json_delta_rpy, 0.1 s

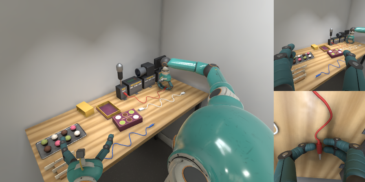R 518 -502 1, 1 -10 -99, 100 5 1, 18, tips 0 -18 129, 12 17 130, -12 17 130. L 358 301 257, 77 -63 -7, -64 -77 -8, 126, tips 0 75 145, 12 -74 147, -12 -74 147. Base. Camera 1 481 669, 54 -66 -53, -78 -62 -2

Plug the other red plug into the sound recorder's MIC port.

{"right": {"grip": 0.09, "thumb": {"thumb_x": 0.0, "thumb_y": 1.6, "thumb_z": 0.0}, "index": {"index_x": 0.0, "index_y": -1.7, "index_z": 0.1}, "middle": {"middle_x": 0.0, "middle_y": -2.1, "middle_z": 0.1}}}
